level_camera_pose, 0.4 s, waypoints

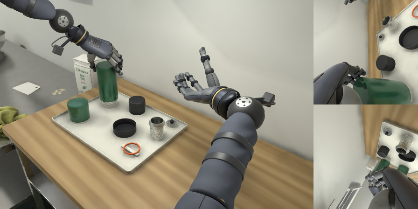R 106 259 626, -34 -56 76, -28 83 48, 96, tips 15 -8 124, 21 102 125, 4 103 125, -13 103 122, -27 98 105. L -180 373 846, 8 91 41, -98 0 18, 78, tips 15 -3 125, 21 -103 125, 4 -89 125, -12 -89 121, -28 -97 106. Base. Camera 533, 1 52 85, 100 -2 0
R526565407466444576472583548096t500500500i500500500m500500500r500500500l500500500 L455593461508591541402500518078t500500500i500500500m500500500r500500500l500500500 B500500500

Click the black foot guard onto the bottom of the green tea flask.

R526565406466444576472583549096l499503498 L455596462508591541402500518061t500480498i500512502m500506500r500499500l501505502
